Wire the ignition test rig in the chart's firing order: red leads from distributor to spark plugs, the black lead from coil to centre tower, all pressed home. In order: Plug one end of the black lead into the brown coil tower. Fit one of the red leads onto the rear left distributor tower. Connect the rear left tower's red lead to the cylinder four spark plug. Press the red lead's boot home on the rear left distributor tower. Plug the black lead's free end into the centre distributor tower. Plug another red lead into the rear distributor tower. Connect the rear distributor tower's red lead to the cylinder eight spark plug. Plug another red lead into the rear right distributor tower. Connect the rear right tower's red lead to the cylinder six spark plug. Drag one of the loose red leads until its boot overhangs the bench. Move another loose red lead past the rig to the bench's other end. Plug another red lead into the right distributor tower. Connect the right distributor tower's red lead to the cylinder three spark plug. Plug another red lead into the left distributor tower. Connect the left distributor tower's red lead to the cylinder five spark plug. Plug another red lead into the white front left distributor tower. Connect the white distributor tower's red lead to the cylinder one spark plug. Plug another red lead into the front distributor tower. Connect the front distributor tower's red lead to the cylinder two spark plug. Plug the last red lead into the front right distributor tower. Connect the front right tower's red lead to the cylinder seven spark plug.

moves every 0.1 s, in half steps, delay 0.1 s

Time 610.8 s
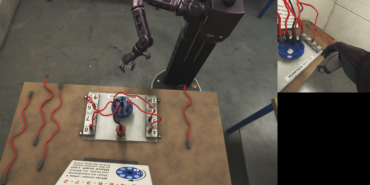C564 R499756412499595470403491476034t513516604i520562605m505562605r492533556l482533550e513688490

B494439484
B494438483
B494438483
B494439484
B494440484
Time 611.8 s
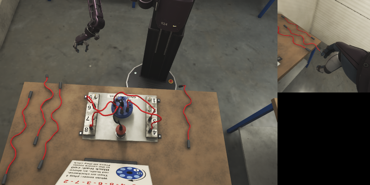C564 R427756445495595470401491488034t513516604i520562605m505562605r492533556l482533550e448688522

B496457489
B497462490
B497467491
B498471492
B498477494
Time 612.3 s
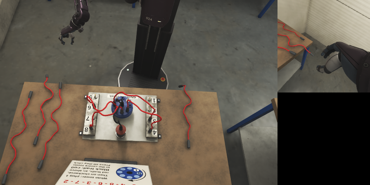C564 R406756456494595470401491491034t513516604i520562605m505562605r492533556l482533550e430688532

B498482495
B499489497
B500494499
hold
hold
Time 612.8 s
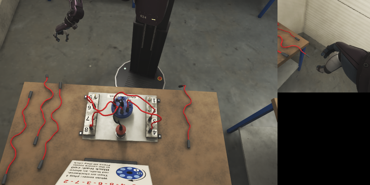C564 R401756459494595471401491492034t513516604i520562605m505562605r492533556l482533550e425688535

hold
hold
R493516462500496500500
R486530424501490498500
R482540400503486499500
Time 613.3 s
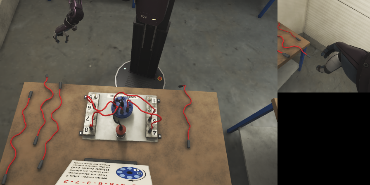C564 R400758455495595470401491490034t513516604i520562605m505562605r492533556l482533550e424689533

R482540400503486499500
R484540400502486501500
R483538402502484501500
R482538404502484501500
R483540402500484500500
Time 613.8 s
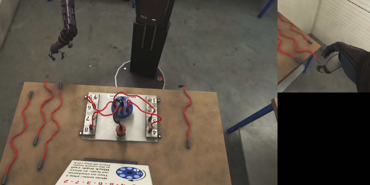C564 R395769430499596472403493477034t513516604i520562605m505562605r492533556l482533550e418700512

R484542405500484500500
R484550409500484500500e509536412
R487566431499484502500
R493578453499486502500
R498580479501488503500
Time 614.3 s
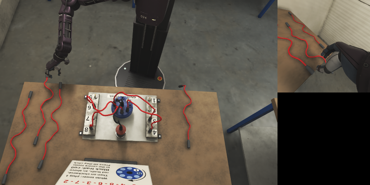C564 R392782409504596473407494464034t513516604i520562605m505562605r492533556l482533550e419709491

R501570494499492502500
R503546503499496502500
R503524503
R501508503
R500502500
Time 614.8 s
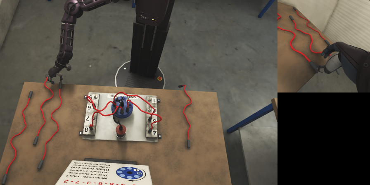C564 R391795408504596474409493459034t513516604i520562605m505562605r492533556l482533550e423718484

hold
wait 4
R501500503
hold
hold
hold
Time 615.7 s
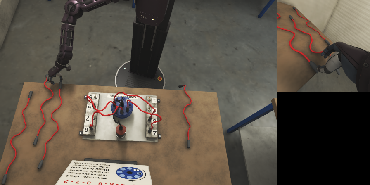C564 R391796408504596474409493459034t513516604i520562605m505562605r492533556l482533550e423718484

R513514499500498500500
R521528496
R520536496
R510532498
R506528501
R504522502
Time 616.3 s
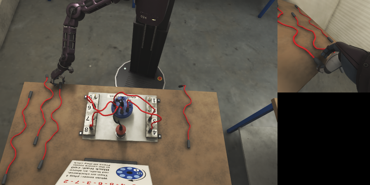C564 R394802407505596474409493459034t513516604i520562605m505562605r492533556l482533550e425722482

hold
R502504501
hold
hold
hold
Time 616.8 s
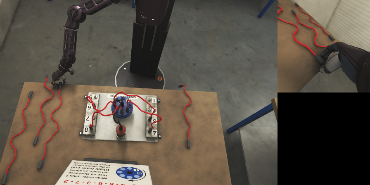C564 R394805407505596474409493459034t513516604i520562605m505562605r492533556l482533550e426724481

Rt500504500i500496500m500495500
hold
Rt500504500i500496500m500495500
Rt500504500i500496500m500495500
Rt500504500i500496500m500495500
Rt500504500i500496500m500494500
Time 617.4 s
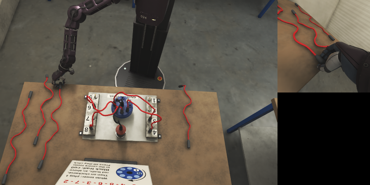C564 R394805407505596474409493459022t513521604i520557605m505555606r492533556l482533550e426724481

Rt500504500i500496500m500494500
Rt500504500i500496500m500494500
Rt499500500i500501500m500498499
Rt500507498i500498499m500497498r500500499
Rt501514495i499495498m500494496r500500498l500500498
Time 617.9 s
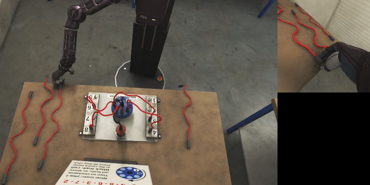C564 R394805407505596474409493459017t513523605i520554605m505550606r492533556l482533550e426724481

Rt502519494i499492498m500492496r500500497l501500498
R509498513t501516495
R525496533m499490496r500500498l501500498e486486531
R535496560i499493498r500500498
R542498578r500500498l500500498
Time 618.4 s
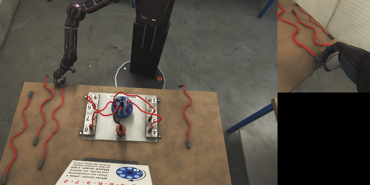C564 R397805411504596474409493459013t513526604i520552605m505550605r492533552l483533547e425723484

R538506592t501516495r500500498l500500498
R532516598
R524530597r499500498l500500498
R520542588
R514552561
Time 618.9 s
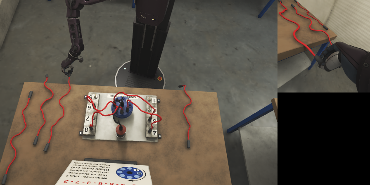C564 R404809434504596473409493459013t513526604i520552605m505550606r492533549l482533544e421720500

R509558524r500501499l500501499e512532488
R504550500
R503528493
hold
Rr500501499l500501500
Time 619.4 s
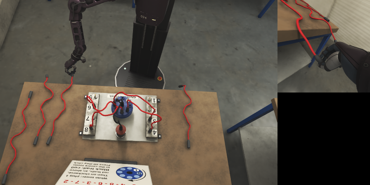C564 R405820438505596473409493459012t513526604i520552605m505550606r492534548l482534543e424725500

hold
hold
hold
hold
hold
hold
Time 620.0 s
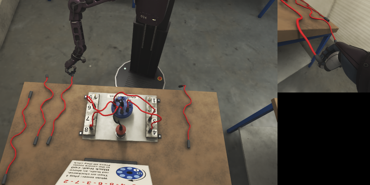C564 R405819439505596473409493459012t513526604i520552605m505550606r492535547l482535543e424726500

hold
hold
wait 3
Rt500510497i499496499m500494497r500501500
Rt500502499i500499499m500498499r500501500
Rt500498500i500501500m500502500r500499500
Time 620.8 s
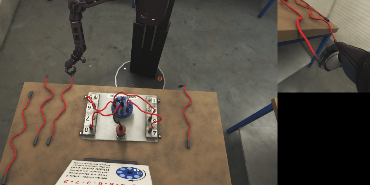C564 R405819439505596473409493459013t513526604i519552605m505550606r492535547l482535543e424726500

Rt500497500i500504500m500504500r500499500
Rt500493500i500507500m500510500r500499501l500500501
Rt500490500i500510500m500512500r500500502
Rt500494500i500506500r500499505l500498504
Rm500504500l500499503
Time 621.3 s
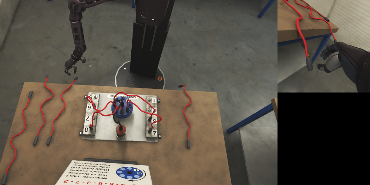C564 R405819439505596474409493459027t513519604i520559605m505558606r492534548l482535544e424726500

Rt499500500
Rr500500502l500500501
R501492503r500500503l501499503
R499470506
R496448509504500500500
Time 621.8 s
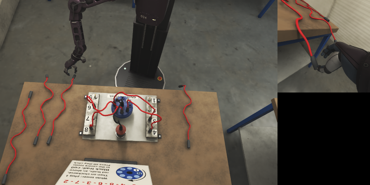C564 R405819439505596474409493459033t512517604i520562605m505563606r492533554l482533549e423724502

R491442509514498498500l500500501
R489448510524498495500
R482462510531496494500
R475474511534496493500
R470482508535496491500
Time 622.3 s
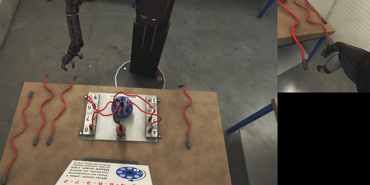C564 R403808442507599487410501457033t512517604i520562605m505563606r492533555l482533550e420715504

R471490507535496491500
R473502501535494490500
R476512494535494490500
R482522485535494490500
R491528481534494489500
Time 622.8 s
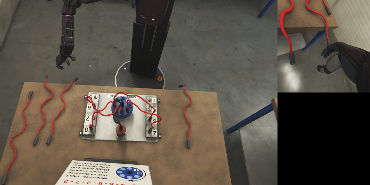C564 R395806443515597517412521457033t512517604i520562605m505563606r492533555l482533550e420714496

R499532478534492487500
R505532480530494487500
R507522485521496492500
R507512494511498496500
R502504501
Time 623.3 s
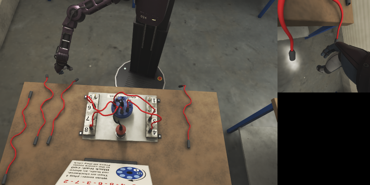C564 R395814439523587543418541461033t512517604i520562605m505563606r492533555l482533550e427724478

R500502504
hold
hold
hold
hold
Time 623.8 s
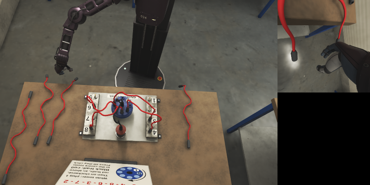C564 R395814440523587544418542461033t512517604i520562605m505563606r492533555l482533550e427724478

hold
hold
hold
hold
hold
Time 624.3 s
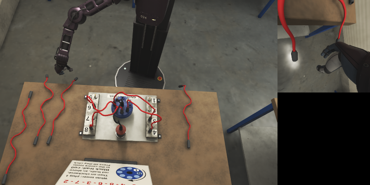C564 R395814440523587544418541461033t512517604i520562605m505563606r492533555l482533550e427724478

R502496501
hold
hold
hold
B503501495
B513505482
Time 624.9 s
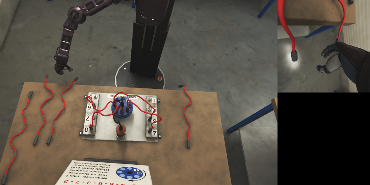C564 R395814440523587544418541461033t512517604i520562605m505563606r492533555l482533550e427724478

B526510464
B538514448
B544515439
B544515440
B538513447
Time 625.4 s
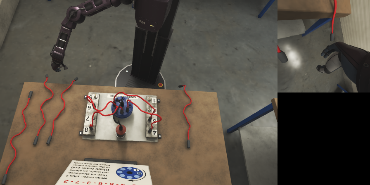C564 R386814446530587539412541475033t512517604i520562605m505563606r492533555l482533550e424724479

B527510462
B513505480
hold
hold
hold
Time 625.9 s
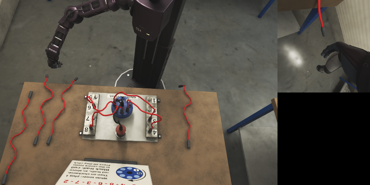C564 R382814450533587536411541483033t512517604i520562605m505563606r492533555l482533550e423724480

hold
hold
hold
hold
R525500478500488491500
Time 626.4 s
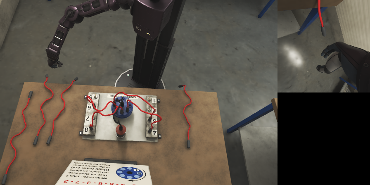C564 R382814450533587536411541483033t512517604i520562605m505563606r492533555l482533550e423724480

R548504458502476481500
R558506445503468475500
R554510450502468477500
R549522459499470478500
R545532468498472479500
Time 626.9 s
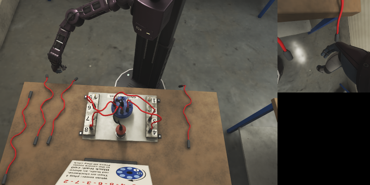C564 R392816441538581545424555466033t512517604i520562605m505563606r492533555l482533550e425727473

R531528481498482486500
R515516491499492493500
R504506500
hold
R501500503
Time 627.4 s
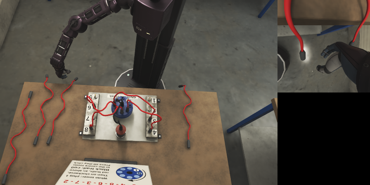C564 R397821437540578549433561457033t512517604i520562605m505563606r492533555l482533550e428731468

hold
hold
hold
R529512489499498502500
R554526478
R561532473499498502500
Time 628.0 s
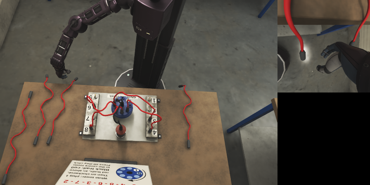C564 R399822437540578549433561457033t512517604i520562605m505563606r492533555l482533550e428731469

R550528477499500502500
R540522481
R528516486
R519508491
R511504496
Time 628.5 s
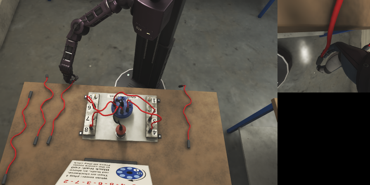C564 R410829431539578548433560456033t512517604i520562605m505563606r492533555l482533550e431735466

hold
R502502501
hold
hold
hold
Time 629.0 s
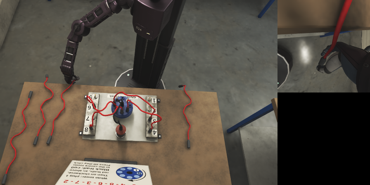C564 R411830431539579548433560456033t512517604i520562605m505563606r492533555l482533550e432736466

Rt501511500i498493501m498490500
Rt502516501i499493501m498492502
Ri499492501m498491501
Rt501508500i500492500m500490499
Rt500508499i499492500m500488497
Rt499511497i499491499m501487496
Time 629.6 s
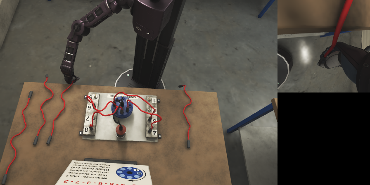C564 R411830431539579548433560456012t514528606i518553606m503553607r492533555l482533550e432736466

Rt499516495i499491499m501486495
Rt498517494i499488497m501486494
Rt497518493
Rt497520493
hold
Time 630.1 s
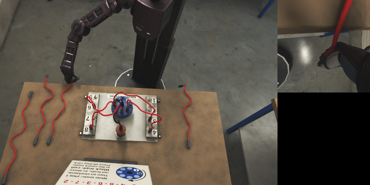C564 R411830431539579548433560456010t513526606i518548607m502549607r492533555l482533550e432736466

hold
hold
R502472501489498506500e472468533
R501446503475498511500e452442568
R501428507467500514500
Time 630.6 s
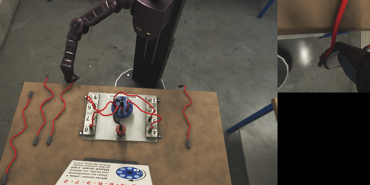C564 R411825431535583543431554452010t513526606i518548607m502549607r492533555l482533550e427730472

R506428507465500515500
R506426505466500517500
R506426505465500519500
R503424503463502518500
R500420504466502517500
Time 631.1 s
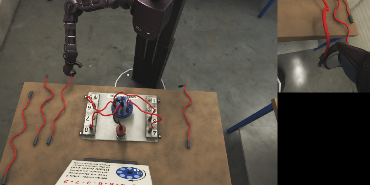C564 R411809431523596519425529440010t513526606i518548607m502549607r492533555l482533550e421720489

R495410502476504513500
R485402500490504508500
R465400495501504507500
R446408493512504508500
R426422489517504510500
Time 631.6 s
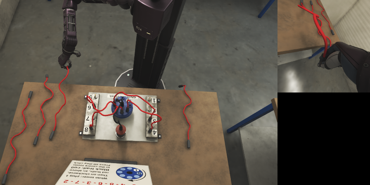C564 R405786431513599506421514440010t513526606i518548607m502549607r492533555l482533550e420709503

R414436487519504511500
R405446486518502515500
R407454487516500518500
R440472492
R477488496504500506500
